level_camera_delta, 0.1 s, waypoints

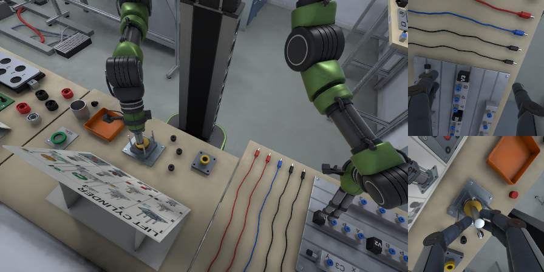R -152 609 412, -5 98 18, -25 -19 95, 13, tips 0 -15 145, 12 15 147, -12 15 146. L 435 586 224, 0 100 0, 36 0 93, 126, tips 0 75 145, 12 -74 147, -12 -74 147. Base. Camera 726, 9 82 56, 99 -10 0

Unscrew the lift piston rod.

R500500500500499500496t500505500i500501500m500501500 L500500501 B500500500
